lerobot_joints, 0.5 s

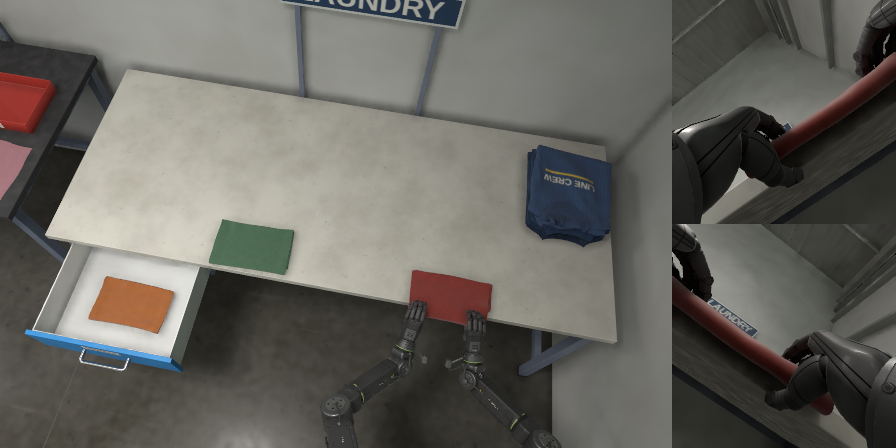R joints 47 23 -79 68 -86 -60 138, 677 -79 793, 97 16 -18, 17 3 98, 42, tips 13 13 105, 17 67 105, 3 69 105, -11 68 102, -23 68 91. L joints 45 22 -74 67 -90 -56 139, 678 77 792, 97 -17 -18, -17 3 -98, 43, tips 13 -12 105, 17 -68 105, 3 -68 105, -11 -67 102, -23 -69 93. Torso joints 583. Base. Camera 97 304 2467, 45 6 -89, 18 -98 2
{"right_j1.pos": 47.1, "right_j2.pos": 22.7, "right_j3.pos": -78.6, "right_j4.pos": 67.5, "right_j5.pos": -85.7, "right_j6.pos": -59.6, "right_j7.pos": 138.1, "right_grip.pos": 52, "right_thumb_x.pos": 12.8, "right_thumb_y.pos": 13.5, "right_thumb_z.pos": 104.5, "right_index_x.pos": 17.3, "right_index_y.pos": 67.1, "right_index_z.pos": 105.1, "right_middle_x.pos": 3.2, "right_middle_y.pos": 68.9, "right_middle_z.pos": 105.2, "right_ring_x.pos": -10.8, "right_ring_y.pos": 68.1, "right_ring_z.pos": 102.0, "right_little_x.pos": -23.5, "right_little_y.pos": 68.2, "right_little_z.pos": 91.5, "left_j1.pos": 44.7, "left_j2.pos": 22.0, "left_j3.pos": -73.9, "left_j4.pos": 66.9, "left_j5.pos": -90.3, "left_j6.pos": -56.5, "left_j7.pos": 139.4, "left_grip.pos": 53, "left_thumb_x.pos": 12.8, "left_thumb_y.pos": -12.3, "left_thumb_z.pos": 104.5, "left_index_x.pos": 17.4, "left_index_y.pos": -67.8, "left_index_z.pos": 105.5, "left_middle_x.pos": 3.3, "left_middle_y.pos": -68.0, "left_middle_z.pos": 105.3, "left_ring_x.pos": -10.7, "left_ring_y.pos": -67.2, "left_ring_z.pos": 102.3, "left_little_x.pos": -22.6, "left_little_y.pos": -68.9, "left_little_z.pos": 93.3, "t1.pos": 582.7, "forward.pos": 0.0, "left.pos": 0.0, "turn_left.pos": 0.0}

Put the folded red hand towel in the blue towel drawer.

{"right_j1.pos": 46.9, "right_j2.pos": 24.4, "right_j3.pos": -77.7, "right_j4.pos": 71.6, "right_j5.pos": -84.5, "right_j6.pos": -59.0, "right_j7.pos": 135.4, "right_grip.pos": 27, "right_thumb_x.pos": 13.8, "right_thumb_y.pos": 27.6, "right_thumb_z.pos": 102.5, "right_index_x.pos": 17.3, "right_index_y.pos": 57.0, "right_index_z.pos": 104.2, "right_middle_x.pos": 3.2, "right_middle_y.pos": 61.0, "right_middle_z.pos": 104.2, "right_ring_x.pos": -10.8, "right_ring_y.pos": 58.3, "right_ring_z.pos": 102.1, "right_little_x.pos": -23.6, "right_little_y.pos": 60.2, "right_little_z.pos": 91.5, "left_j1.pos": 44.4, "left_j2.pos": 23.5, "left_j3.pos": -73.0, "left_j4.pos": 70.7, "left_j5.pos": -88.9, "left_j6.pos": -55.8, "left_j7.pos": 136.7, "left_grip.pos": 35, "left_thumb_x.pos": 12.7, "left_thumb_y.pos": -20.2, "left_thumb_z.pos": 104.4, "left_index_x.pos": 17.4, "left_index_y.pos": -60.5, "left_index_z.pos": 105.5, "left_middle_x.pos": 3.3, "left_middle_y.pos": -60.3, "left_middle_z.pos": 105.4, "left_ring_x.pos": -10.7, "left_ring_y.pos": -59.0, "left_ring_z.pos": 102.4, "left_little_x.pos": -22.9, "left_little_y.pos": -64.0, "left_little_z.pos": 91.6, "t1.pos": 582.7, "forward.pos": 0.0, "left.pos": -0.1, "turn_left.pos": 0.0}
